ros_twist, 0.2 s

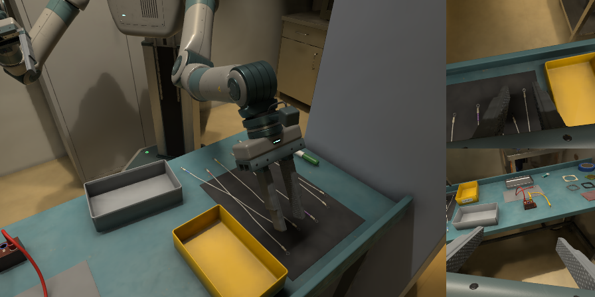R 645 -125 226, 64 57 -51, 54 -81 -23, 128. L 797 610 88, 35 39 -85, 75 -66 0, 40. Camera 1178 566 505, -79 -18 -58, -23 97 2

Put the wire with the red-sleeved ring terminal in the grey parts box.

right_twist: {linear: {x: 0.000, y: 0.000, z: 0.000}, angular: {x: 0.00, y: 0.00, z: 0.00}}
right_gripper: {position: 0.128}
left_twist: {linear: {x: 0.006, y: 0.001, z: -0.071}, angular: {x: 0.00, y: 0.00, z: 0.00}}
left_gripper: {position: 0.020}
